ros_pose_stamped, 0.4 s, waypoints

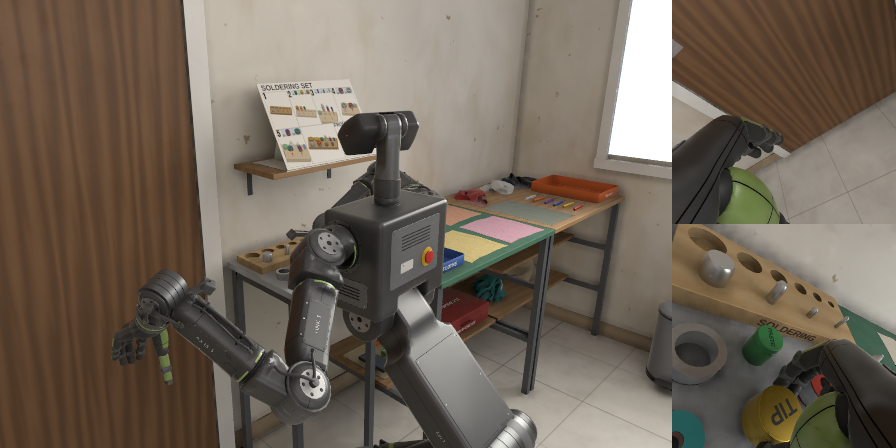R 426 -163 27, 8 -7 -99, 82 -56 10, 47, tips 15 10 124, 24 73 125, 6 72 125, -10 40 66, -21 39 60. L 156 570 124, 0 0 -100, -100 0 0, 96, tips 15 12 123, 21 -106 124, 4 -106 125, -13 -107 122, -28 -104 102. Base. Camera -716 1004 711, 63 -71 -31, -75 -67 0
right_pose: {position: {x: 0.4259, y: -0.1632, z: 0.0274}, orientation: {x: 0.884, y: 0.465, z: 0.018, w: 0.048}}
right_gripper: {position: 0.0474}
right_thumb: {thumb_x: 0.0151, thumb_y: 0.0101, thumb_z: 0.1244}
right_index: {index_x: 0.0236, index_y: 0.0730, index_z: 0.1253}
right_middle: {middle_x: 0.0064, middle_y: 0.0721, middle_z: 0.1253}
right_ring: {ring_x: -0.0099, ring_y: 0.0405, ring_z: 0.0657}
right_little: {little_x: -0.0212, little_y: 0.0391, little_z: 0.0596}
left_pose: {position: {x: 0.1560, y: 0.5695, z: 0.1241}, orientation: {x: 0.707, y: -0.707, z: 0.001, w: 0.000}}
left_gripper: {position: 0.0960}
left_thumb: {thumb_x: 0.0150, thumb_y: 0.0120, thumb_z: 0.1231}
left_index: {index_x: 0.0211, index_y: -0.1056, index_z: 0.1242}
left_middle: {middle_x: 0.0040, middle_y: -0.1062, middle_z: 0.1253}
left_ring: {ring_x: -0.0126, ring_y: -0.1069, ring_z: 0.1215}
left_little: {little_x: -0.0281, little_y: -0.1044, little_z: 0.1022}
base: {forward: 0.0000, left: 0.0000, turn_left: 0.000}

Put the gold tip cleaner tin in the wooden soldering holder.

right_pose: {position: {x: 0.4263, y: -0.1639, z: 0.0344}, orientation: {x: 0.884, y: 0.465, z: 0.018, w: 0.048}}
right_gripper: {position: 0.0306}
right_thumb: {thumb_x: 0.0155, thumb_y: 0.0278, thumb_z: 0.1223}
right_index: {index_x: 0.0229, index_y: 0.0654, index_z: 0.1243}
right_middle: {middle_x: 0.0065, middle_y: 0.0630, middle_z: 0.1231}
right_ring: {ring_x: -0.0099, ring_y: 0.0404, ring_z: 0.0605}
right_little: {little_x: -0.0202, little_y: 0.0392, little_z: 0.0562}
left_pose: {position: {x: 0.1558, y: 0.5696, z: 0.1241}, orientation: {x: 0.707, y: -0.707, z: 0.000, w: 0.000}}
